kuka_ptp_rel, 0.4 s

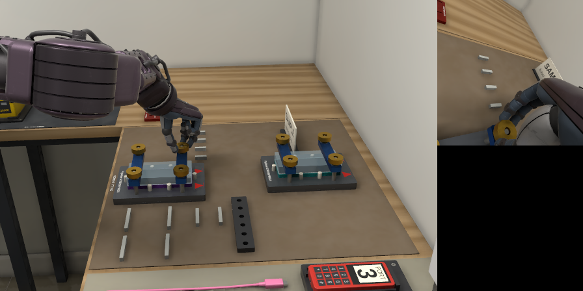R joints 94 55 -113 119 48 -48 61, 482 -139 66, 0 0 -100, 93 38 0, 18, tips 10 25 104, 20 53 105, 5 57 106, -8 34 49, -18 34 44. Torso joints 620. Base. Camera 190 -968 537, 36 80 -48, 91 -42 -2

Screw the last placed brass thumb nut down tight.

PTP_REL {A1 -0.71, A2 -0.47, A3 0.86, A4 0.65, A5 -1.49, A6 -3.05, A7 3.99}
GRIP(2.8)
SET_thumb({thumb_x 0.7, thumb_y 1.9, thumb_z -2.0})
SET_little({little_x -0.2, little_y 1.0, little_z -0.9})
